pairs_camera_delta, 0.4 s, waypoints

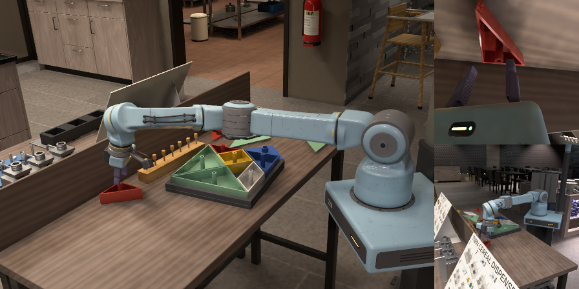R -287 102 1415, -16 89 44, -18 41 -89, 51. Base. Camera 1530, -4 -91 -41

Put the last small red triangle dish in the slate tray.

position x=+0 y=+7 z=+7 rotation rx=+0.1 ry=-0.1 rz=+0.3 grip=-40 | base forward=+0 left=+0 turn_left=+0.0
